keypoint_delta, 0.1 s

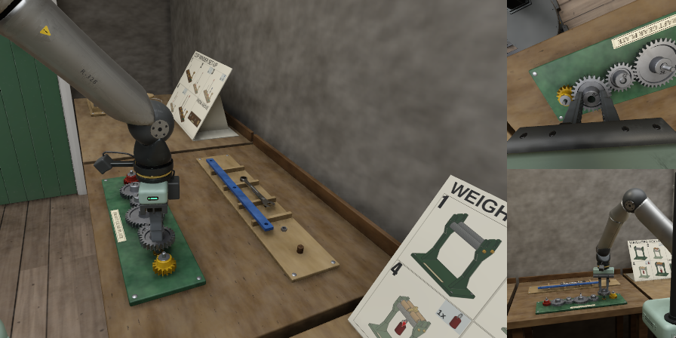R -161 425 570, 0 100 0, -19 0 98, 27. Base. Camera 496, 3 44 90, 100 -7 0

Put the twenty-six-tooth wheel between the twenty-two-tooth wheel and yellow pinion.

R500508500495500525505500475 B500500500
